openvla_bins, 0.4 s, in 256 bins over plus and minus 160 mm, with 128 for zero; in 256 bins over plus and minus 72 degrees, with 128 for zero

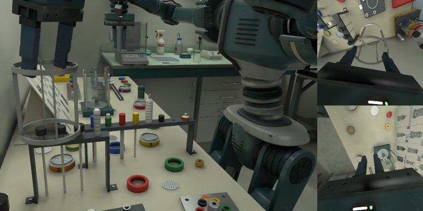R -156 -240 1070, -4 95 32, -94 7 -32, 20. L -180 -66 434, -25 91 34, -21 29 -93, 74. Base. Camera 449, 5 -95 -32

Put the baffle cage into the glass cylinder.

128 128 128 128 128 128 47 128 128 128 128 128 128 184 128 126 128
